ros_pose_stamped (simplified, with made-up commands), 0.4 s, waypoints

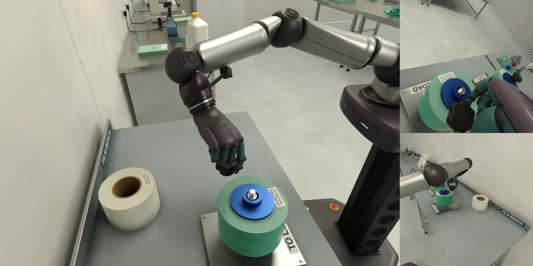R 586 251 235, 0 0 -100, -62 79 0, 31, tips 15 15 124, 15 77 125, 7 44 63, -10 42 56, -22 42 51. Base. Camera 637 676 637, 1 -80 -59, -100 4 -6
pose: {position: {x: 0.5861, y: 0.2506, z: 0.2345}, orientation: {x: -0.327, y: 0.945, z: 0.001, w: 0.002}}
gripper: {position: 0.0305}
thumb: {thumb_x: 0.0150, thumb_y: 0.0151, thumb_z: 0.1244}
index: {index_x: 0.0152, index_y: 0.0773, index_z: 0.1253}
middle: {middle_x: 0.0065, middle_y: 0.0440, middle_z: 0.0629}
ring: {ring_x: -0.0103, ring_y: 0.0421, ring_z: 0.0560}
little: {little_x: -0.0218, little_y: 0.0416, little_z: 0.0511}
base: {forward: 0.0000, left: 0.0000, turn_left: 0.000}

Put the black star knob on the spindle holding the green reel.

pose: {position: {x: 0.5376, y: 0.3081, z: 0.2340}, orientation: {x: -0.419, y: 0.908, z: 0.001, w: 0.000}}
gripper: {position: 0.0155}
thumb: {thumb_x: 0.0179, thumb_y: 0.0469, thumb_z: 0.1163}
index: {index_x: 0.0187, index_y: 0.0470, index_z: 0.1168}
middle: {middle_x: 0.0065, middle_y: 0.0440, middle_z: 0.0634}
ring: {ring_x: -0.0100, ring_y: 0.0420, ring_z: 0.0565}
little: {little_x: -0.0213, little_y: 0.0416, little_z: 0.0509}
base: {forward: -0.0001, left: -0.0001, turn_left: 0.000}
